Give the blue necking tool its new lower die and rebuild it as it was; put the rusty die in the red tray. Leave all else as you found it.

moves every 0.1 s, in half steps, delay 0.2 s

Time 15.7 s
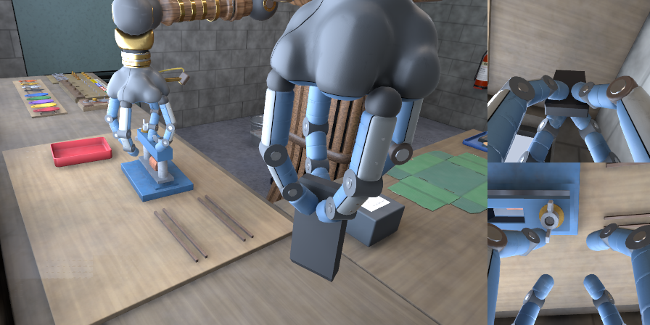C526 R449580438501600501479501402070t500453680i542500678m500542678r458500678e430514539 L525539322500600501599500515017t500519678i517503677m496482678r481496677e520485426

R545496532t500503499 Lt497484490
R525498550t500501500 Lt497484490
R501498550t500499500 Lt497484490
R485498540 Lt497484490
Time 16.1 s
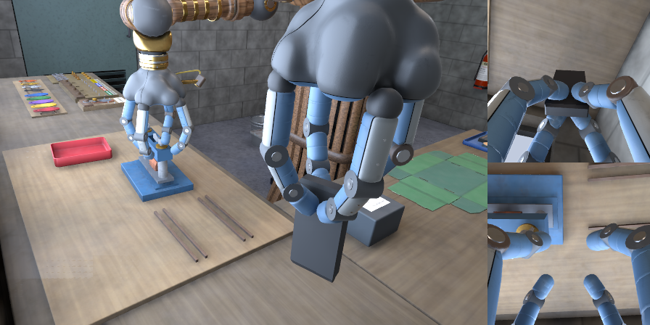C526 R458580439500600500479500402064t500458679i542500678m500542678r458500678e428514542 L525539322500600501599500515017t500519678i517503677m496482678r481496677e520485426

R477498526 Lt497484490
R476500515 Lt497484490
R482498508 Lt497484490
R489498505 Lt497484490
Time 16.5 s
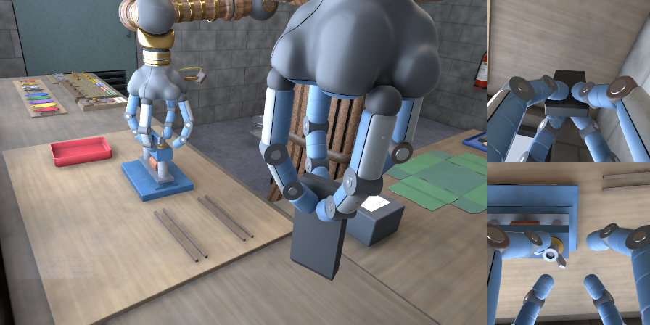C526 R455580446500600500479500402065t500457679i542500678m500542678r458500678e425516547 L525539322500600501599500515017t500519678i517503677m496482678r481496677e520485426

R495498504 Lt497484490
Re504496494 Lt497484490
Lt497484490
Lt497484490
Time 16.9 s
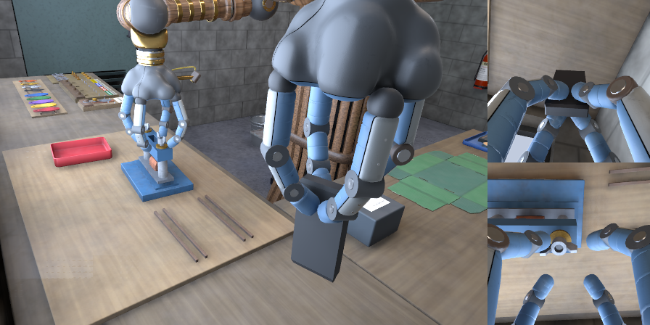C526 R453580447500600500479500402065t500457679i542500678m500542678r458500678e424516548 L525539322500600501599500515017t500519678i517503677m496482678r481496677e520485426

Lt497484490
Lt497484490
Lt497484490
R501498502 Lt497484490
Lt497484490
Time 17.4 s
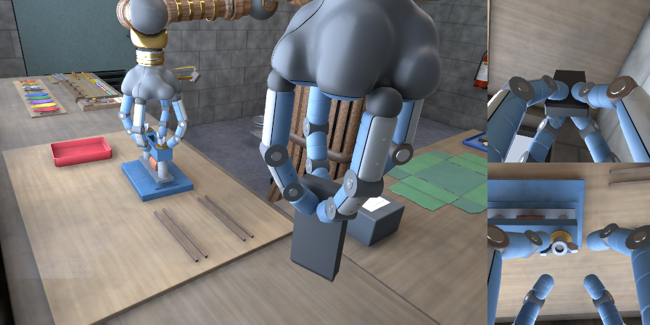C526 R453580447500600500479500402065t500457679i542500678m500542678r458500678e424515548 L525539322500600501599500515017t500519678i517503677m496482678r481496677e520485426

Lt497484490
Lt497484490
R502496504t500501500 Lt497484490
R508498518t500507500i494500500m500494500r506500500 Lt497484491
R518500538t500512500i489500500m500489500r511500500 Lt497484491
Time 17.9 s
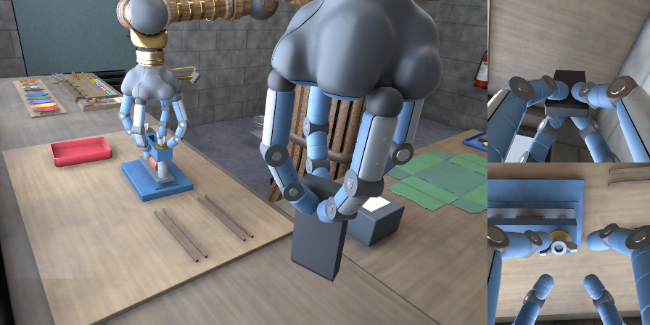C526 R453580446500600500479500402065t500457679i542500678m500542678r458500678e425515547 L525539322500600501599500515017t500519678i517503677m496482678r481496677e520484426

R515502537t500512500i489500500m500489500r511500500 Lt497484490
R507502519t500512500i489500500m500488500r511500500 Lt497484490
Rt500512500i488500500m500488500r512500500 Lt497484490
Rt500512500i488500500m500488500r512500500 Lt497484490
